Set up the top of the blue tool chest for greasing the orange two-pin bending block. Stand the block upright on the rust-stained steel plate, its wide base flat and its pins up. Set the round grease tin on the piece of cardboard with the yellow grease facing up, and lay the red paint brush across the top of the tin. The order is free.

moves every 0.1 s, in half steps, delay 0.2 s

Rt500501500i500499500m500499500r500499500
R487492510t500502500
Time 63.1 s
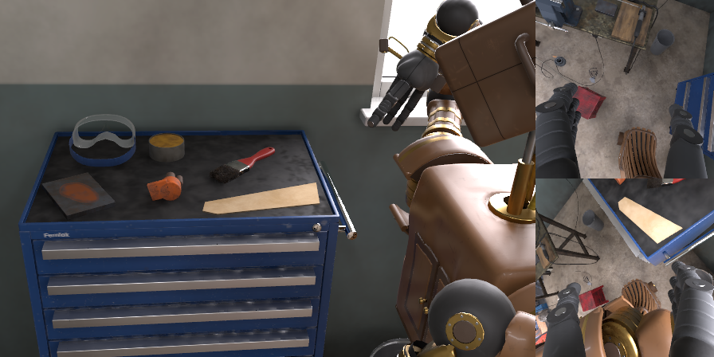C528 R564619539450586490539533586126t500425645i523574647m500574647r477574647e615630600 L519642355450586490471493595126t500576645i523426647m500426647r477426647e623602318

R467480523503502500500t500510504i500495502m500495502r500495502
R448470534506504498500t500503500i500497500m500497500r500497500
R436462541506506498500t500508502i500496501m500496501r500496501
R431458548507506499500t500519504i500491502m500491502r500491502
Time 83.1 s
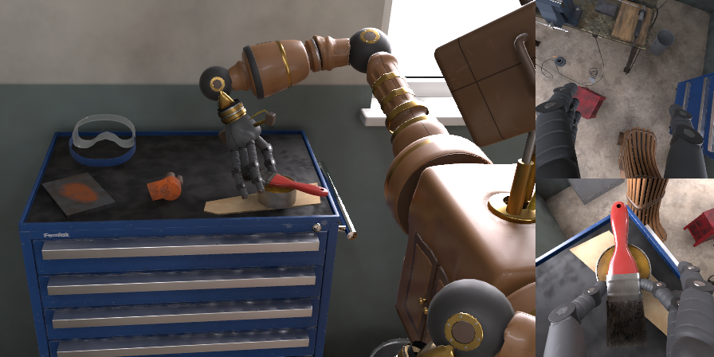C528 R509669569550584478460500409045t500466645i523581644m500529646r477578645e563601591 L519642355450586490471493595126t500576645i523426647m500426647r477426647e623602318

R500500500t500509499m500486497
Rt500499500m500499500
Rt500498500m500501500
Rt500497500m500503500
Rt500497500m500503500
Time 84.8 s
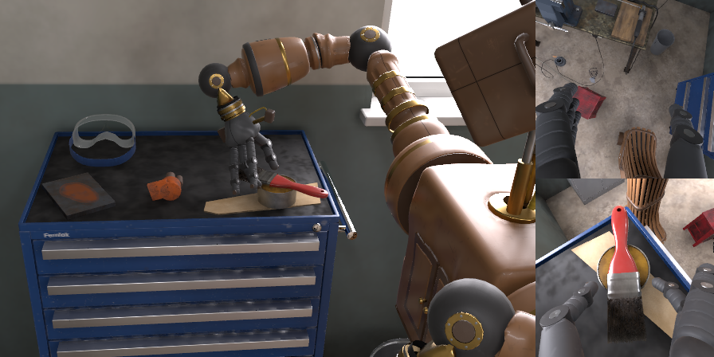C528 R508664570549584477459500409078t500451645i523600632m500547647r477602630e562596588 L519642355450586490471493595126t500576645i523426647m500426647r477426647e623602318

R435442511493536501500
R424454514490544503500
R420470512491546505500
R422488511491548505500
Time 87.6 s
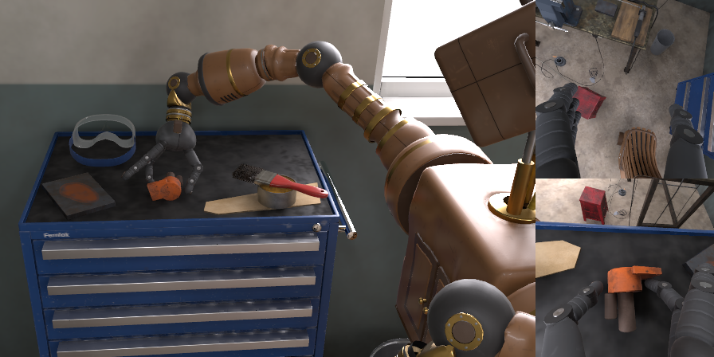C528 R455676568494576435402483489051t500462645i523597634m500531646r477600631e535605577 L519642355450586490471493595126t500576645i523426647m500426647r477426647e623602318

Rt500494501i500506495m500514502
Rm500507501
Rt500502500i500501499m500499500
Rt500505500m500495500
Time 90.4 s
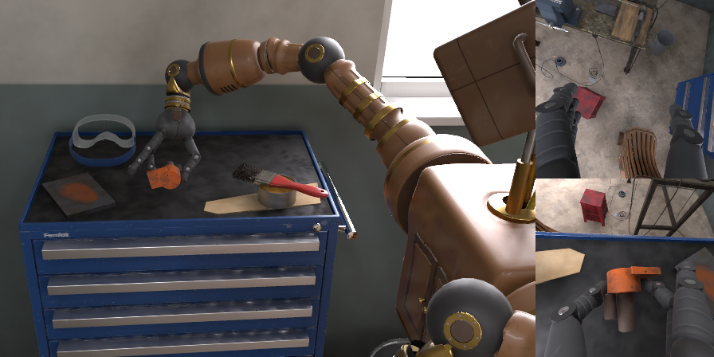C528 R455665568494576436403481487041t500468644i523583643m500527646r477584643e537600576 L519642355450586490471494595126t500576645i523426647m500426647r477426647e623602318

R479482496521474529500
R481494495521474529500
R481496495521474527500
R481496495522474528500
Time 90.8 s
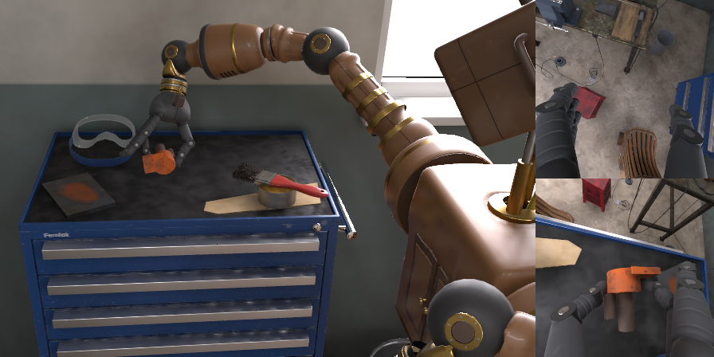C528 R450659567488583445412466467041t500468644i523583643m500527646r477584643e538595573 L519642355450586490471493595126t500576645i523426647m500426647r477426647e623602318

R482496494521474529500
R482496494521476529500
R482496497521476529500
R482496497521474529500
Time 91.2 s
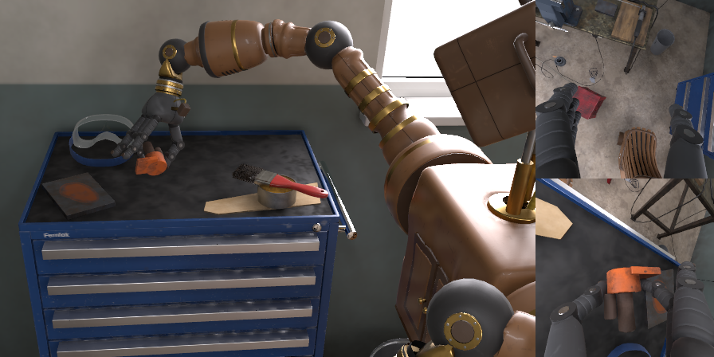C528 R445660566478588457432455442041t500468644i523583643m500527646r477584643e540591571 L519642355450586490471494595126t500576645i523426647m500426647r477426647e623602318

R481496495522474528500
R479496493522474528500
R479498493520474528500
R478496495520476528500
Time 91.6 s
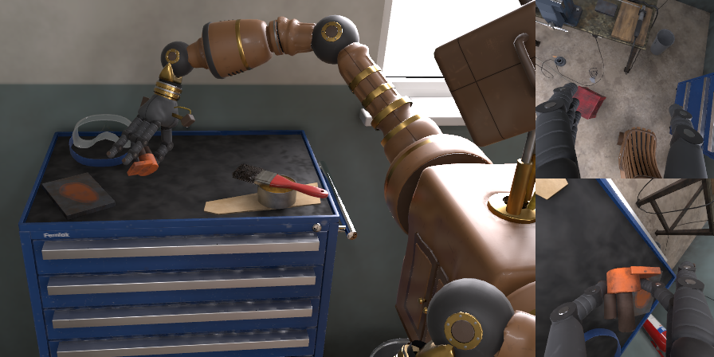C528 R441660565468588466453454425041t500468644i523583643m500527646r477584643e542588571 L519642355450586490471494595126t500576645i523426647m500426647r477426647e623602318

R476498496521476529500
R475498494521474529500
R475498494521474529500
R472498494521474529500
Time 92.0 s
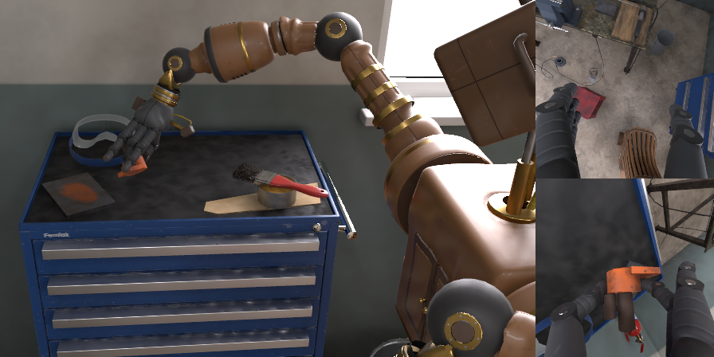C528 R435661564455585471479459411041t500468644i523583643m500527646r477584643e543588571 L519642355450586490471494595126t500576645i523426647m500426647r477426647e623602318

R468500492521474529500
R461500493521476527500
R455500492521476527500
R453500492520476528500
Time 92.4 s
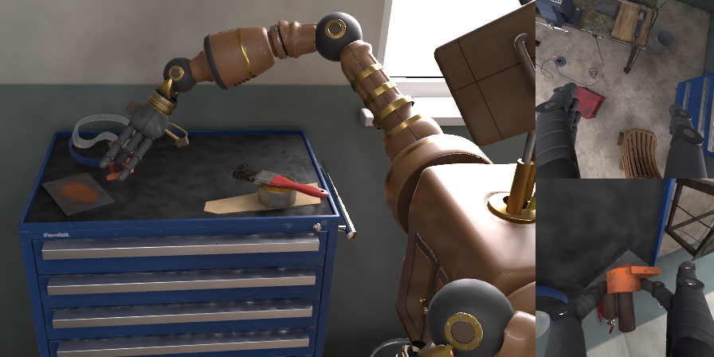C528 R426661562441577475509475404041t500469644i523583643m500527646r477584643e541588569 L519642355450586490471494595126t500576645i523426647m500426647r477426647e622602318

R450502491518476526500
R457508491517478525500
R464514493515482522500 L504498499
R473528498510488515500 L498498501
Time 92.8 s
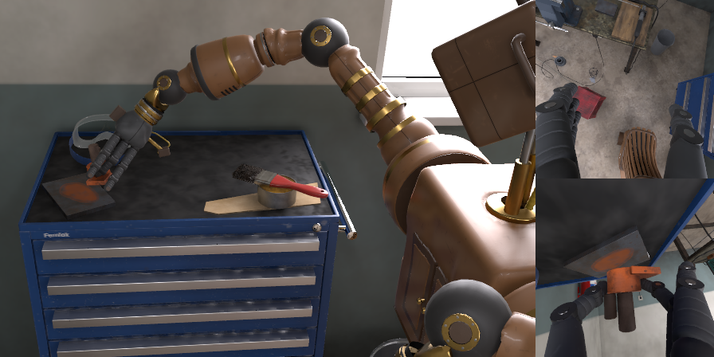C528 R415663560433569474528490404041t500469644i523583643m500528646r477584643e533591565 L519642355450586490470494595126t500576645i523426647m500426647r477426647e623604318

R484540502505494509500
R495528504
R504506502
R506492498 L506498498
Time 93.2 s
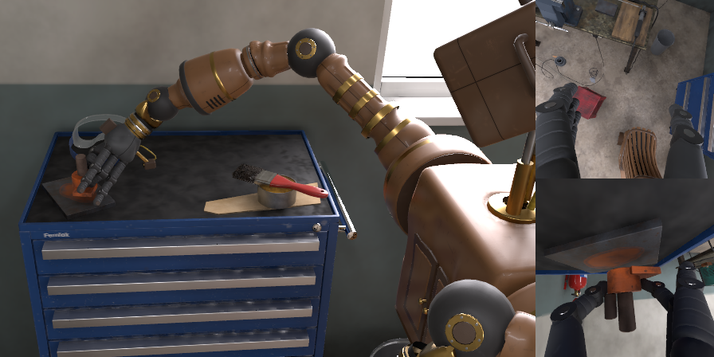C528 R410671560429565473535500406041t500469644i523583643m500528646r477584643e528596564 L519642355450586491471494595126t500576645i523426647m500426647r477426647e623601319

R502494493 L505500496
R498496494 L500500497
R498498497 L499500498
R500502500498500501500
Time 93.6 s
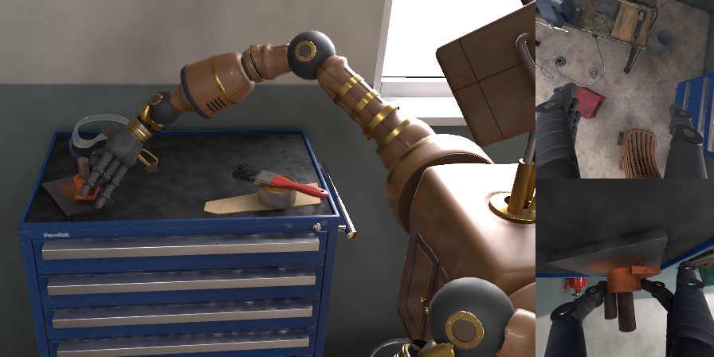C528 R410670560428564473536500407041t500469644i523583643m500528646r477584643e528596563 L519642355450586491471493595126t500576645i523426647m500426647r477426647e623602319

R502510499497500505500
R502514499497500505500
R503514500497500502500
R504506502 L503500500
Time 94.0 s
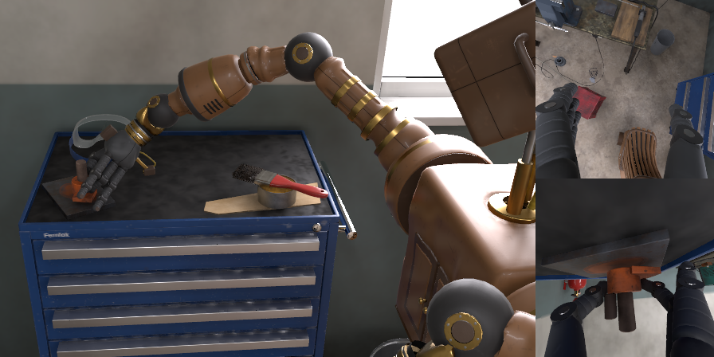C528 R409673559427562471536499407041t500469644i523583643m500528646r477584643e527598564 L519642355450586490471493595126t500576645i523426647m500426647r477426647e623602319

hold
hold
L502498499
R500500500t500521494m500470489r500505497
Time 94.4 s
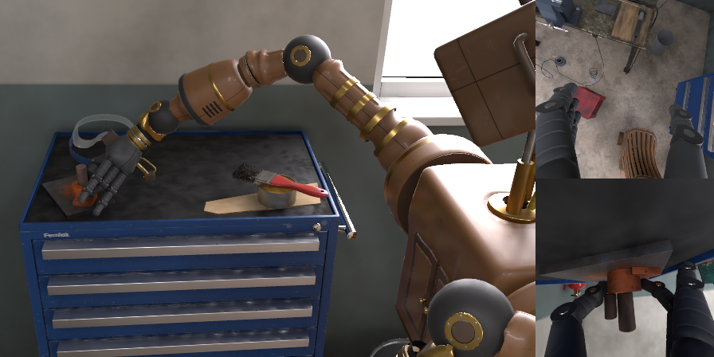C528 R409674559427562471536498407041t500469644i523583643m500528646r477584643e527598564 L519642355450586490471493595126t500576645i523426647m500426647r477426647e623602318

Rt500510498i500502499m500486496r500502499
Rt500499500i500501500m500500501r500499500
Rt500498500m500502500r500498501
Rt500497500m500502500
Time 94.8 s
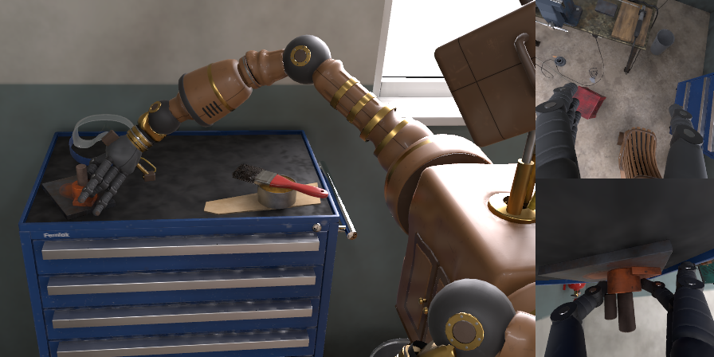C528 R409674559427562471536498407042t500468645i523583644m500528647r477586642e527598564 L519642355450586490471493595126t500576645i523426647m500426647r477426647e623602318

Rt500497500m500503500r500498502
Rt500490500i500507496m500511500r500506496
Rt500489500i500510493m500511500r500511493
Rt500492500r500515489
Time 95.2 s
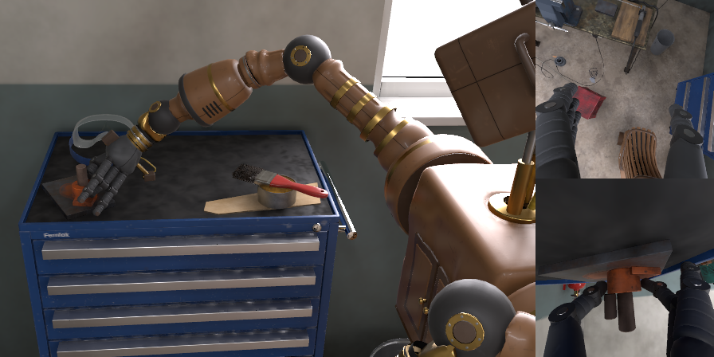C528 R409674559427562471536498407048t500465645i523584643m500531647r477583643e527598564 L519642355450586490471493595126t500576645i523426647m500426647r477426647e623602318

Ri500509494r500513491
Rt500499500i500510492r500507494
R507486502i500509493r500504497
R518468506r500506495
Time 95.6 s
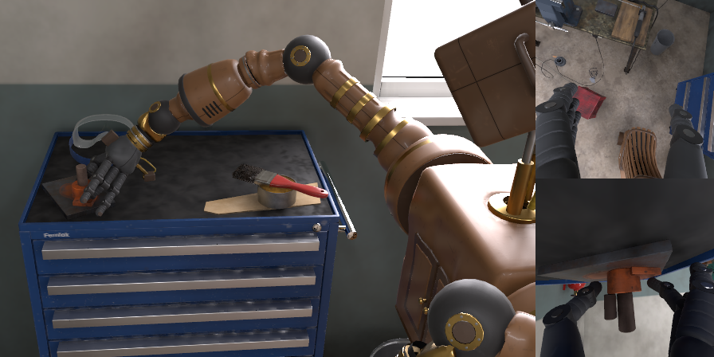C528 R409674559427562471536498407066t500457645i523596635m500541647r477596635e527598564 L519642355450586490471493595126t500576645i523426647m500426647r477426647e623602318

R529450510i500503497r500506495
R537438514 L504498502
R540426512r500502498
R537422504
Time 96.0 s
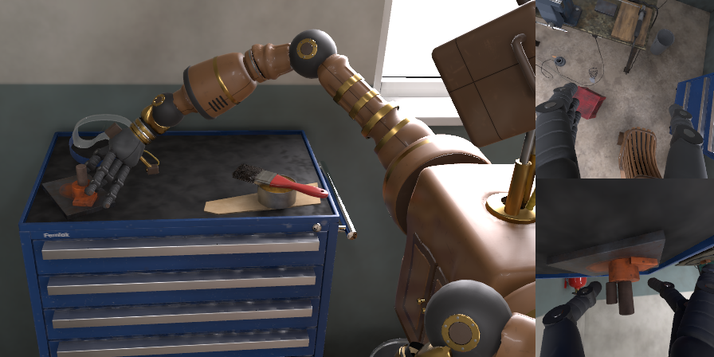C528 R414667562427562471535498406067t500457645i523601630m500541647r477601631e535593569 L519642355450586491471493596126t500576645i523426647m500426647r477426647e622602318

R534424498i500502498r500502498
R533426497
R532434498r500503497
R527444499i500502498 L500498503
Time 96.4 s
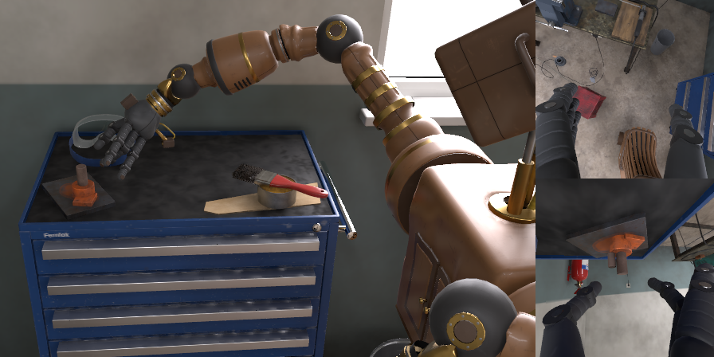C528 R422650562427561471536498407067t500457645i523598633m500541647r477600631e548588574 L519642355450586491471493595126t500576645i523426647m500426647r477426647e623603318

R516464498
R505484496
R500496497i500503498
R504500502 L501500502
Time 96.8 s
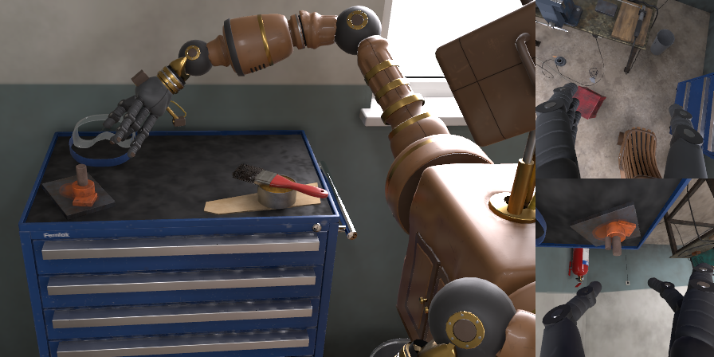C528 R427640562427562471536498407067t500457645i523596635m500541647r477600631e553585575 L519642355450586490471493595126t500576645i523426647m500426647r477426647e623602319

Ri500504497
R502498503i500505496
hold
L499500498
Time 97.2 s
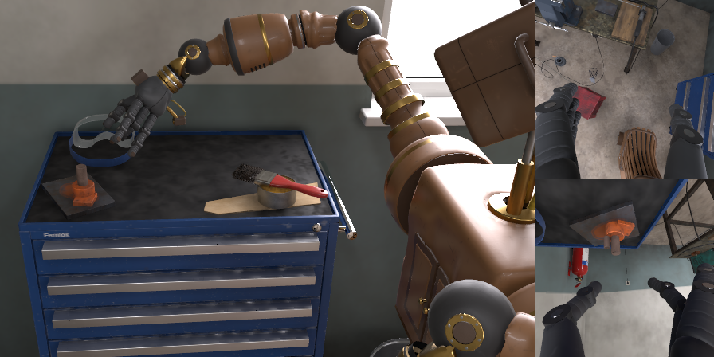C528 R427640562427562471536498407067t500457645i523600631m500541647r477600631e553585576 L519642355450586490471493595126t500576645i523426647m500426647r477426647e623602319

hold
hold
hold
hold
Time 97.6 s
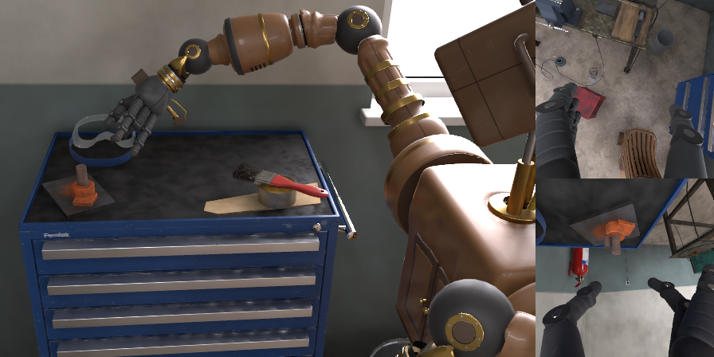C528 R427640562427562471536498407067t500457645i523602629m500541647r477600631e553585576 L519642355450586491471493595126t500576645i523426647m500426647r477426647e623602319

hold
hold
hold
hold
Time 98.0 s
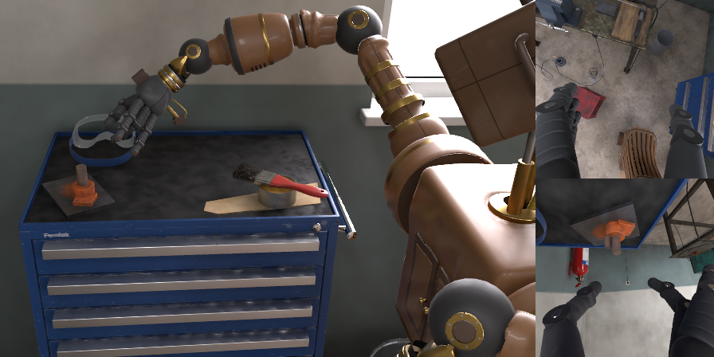C528 R427640562427562471536498407067t500457645i523603629m500541647r477600631e553585576 L519642355450586491471493595126t500576645i523426647m500426647r477426647e623602319

hold
hold
hold
hold
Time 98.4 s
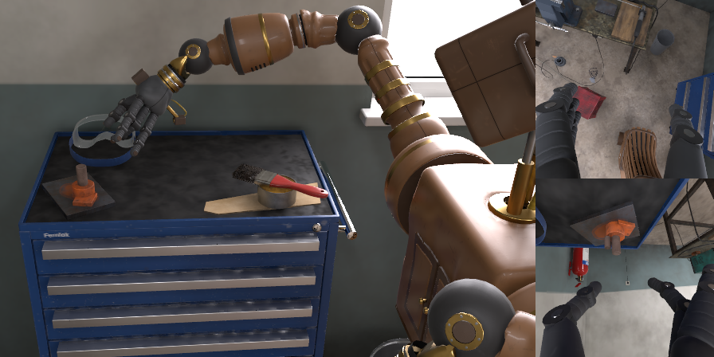C528 R427640562427562471536498407067t500457645i523603629m500541647r477600631e553585576 L519642355450586491471493595126t500576645i523426647m500426647r477426647e623602319

done
